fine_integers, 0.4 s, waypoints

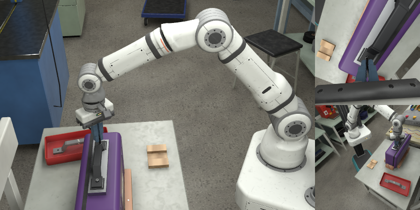R 617 248 988, 1 0 -100, 47 88 1, 5. Base. Camera 61 1035 1793, 32 -74 -59, -92 -39 -2
61726,24755,98776,7634,30416,67,456,0,0,0

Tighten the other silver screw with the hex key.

61542,24677,98576,10976,29464,64,8,-11,0,0
